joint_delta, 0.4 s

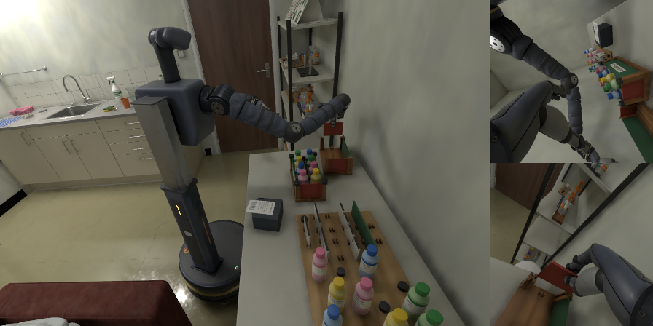R joints 18 56 15 63 76 -70 -46, 521 -629 980, 12 4 -99, 97 22 13, 0, tips 15 42 123, 24 54 126, 7 55 125, -10 43 56, -22 42 51. L joints 74 -13 -95 54 -14 59 11, 387 -332 1074, -4 -96 -28, 98 1 -18, 96, tips 15 12 123, 21 -106 124, 4 -106 125, -13 -107 122, -28 -104 102. Torso joints 773. Base. Camera -756 -765 1572, 73 42 -54, 42 -90 -13

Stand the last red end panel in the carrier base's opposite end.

R499495499491502504485501t509543470i491469481m497473481r500500500l500500500 L500501500502500499500500 B500500500
